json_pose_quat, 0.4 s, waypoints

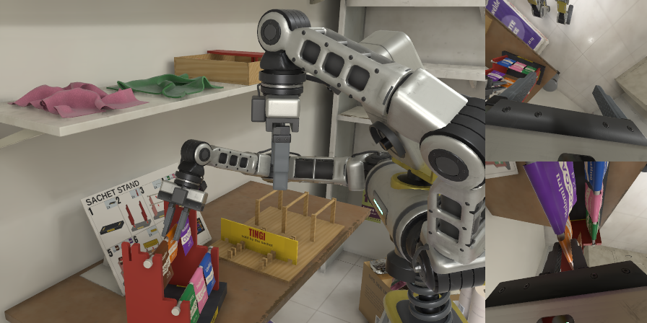R 578 -97 260, 26 37 -89, -96 17 -21, 20. L 339 219 543, 0 0 -100, 0 100 0, 110. Base. Camera 374 902 774, 3 -95 -31, -100 -4 1
{"right": {"position": [0.578, -0.097, 0.260], "rotation": [0.228, -0.642, 0.730, 0.053], "gripper": 0.020}, "left": {"position": [0.339, 0.219, 0.543], "rotation": [0.000, 0.000, 1.000, 0.000], "gripper": 0.110}, "base": [0.000, 0.000, 0.000]}

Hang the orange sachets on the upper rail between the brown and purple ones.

{"right": {"position": [0.579, -0.097, 0.260], "gripper": 0.035}, "left": {"position": [0.339, 0.219, 0.542]}}
